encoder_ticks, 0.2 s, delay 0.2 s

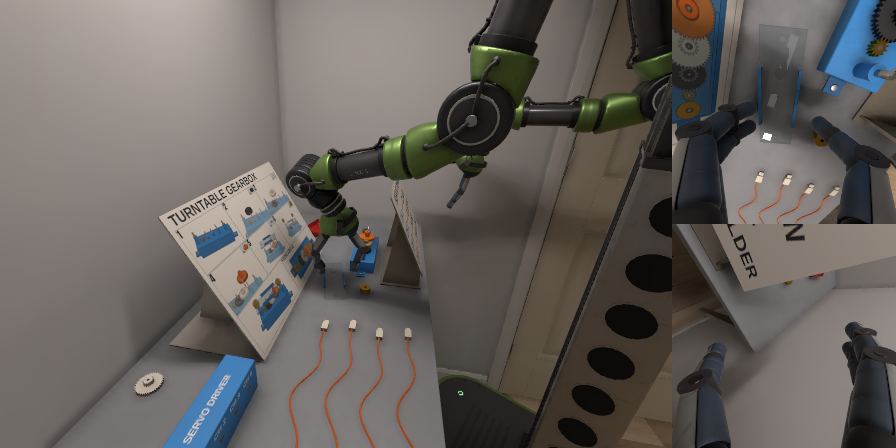R joints -15 -31 119 0 -83 0, 356 -147 182, 68 19 -71, 68 18 71, 126, tips 0 -75 146, 12 74 147, -12 74 147. L joints 12 4 69 21 -107 33, 407 251 51, 0 1 -100, -71 -70 -1, 61, tips 0 40 145, 12 -38 146, -12 -39 147. Torso joints 837. Base. Camera -22 749 443, 61 -69 -39, -75 -66 1
1880,1691,3407,2051,1102,2045,126,0,-75,146,12,74,147,-12,74,147,2182,2098,2836,2288,827,2424,61,0,40,145,12,-38,146,-12,-39,147,837,0,0,2048

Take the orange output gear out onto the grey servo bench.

1880,1691,3407,2051,1102,2045,126,0,-75,146,12,74,147,-12,74,147,2182,2099,2835,2288,827,2424,84,0,56,147,12,-54,148,-12,-55,149,837,0,0,2048
